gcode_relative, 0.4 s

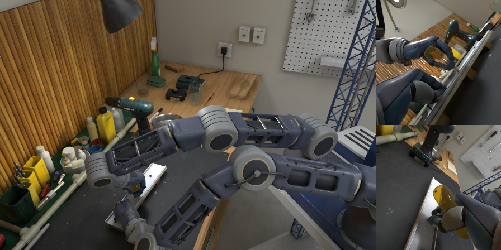R 763 -291 57, 4 -8 -100, -93 -38 -1, 0, tips 15 32 103, 16 47 105, 3 36 103, -10 39 101. L 811 -242 34, 15 -66 -74, -15 72 -68, 0, tips 12 -41 102, 18 -44 106, 4 -43 106, -11 -38 103. Camera 866 375 787, -33 -74 -59, -91 42 -1

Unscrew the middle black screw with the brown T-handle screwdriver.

T1 G91 G1 X-0.9 Y1.7 Z-0.3 A0.2 B-0.1 C38.7 S0.0
T2 G91 G1 X0.0 Y-0.1 Z0.0
